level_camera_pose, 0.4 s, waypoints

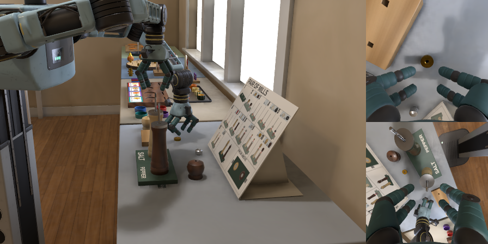R -88 276 1243, 0 100 0, -95 0 32, 48, tips 18 -32 131, 19 33 131, -19 32 131, -19 -32 131. L -4 513 1426, 0 100 0, 75 0 66, 35, tips 19 26 110, 19 -26 110, -19 -26 110, -19 26 110. Base. Camera 542, 0 31 95, 100 -1 0
R478569561500600500405500532048t500500500i500500500m500500500r500500500 L499628607500600500575500566035t500500500i500500500m500500500r500500500 B500500500

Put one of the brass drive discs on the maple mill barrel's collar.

L499635607500600500575500566035t500499500
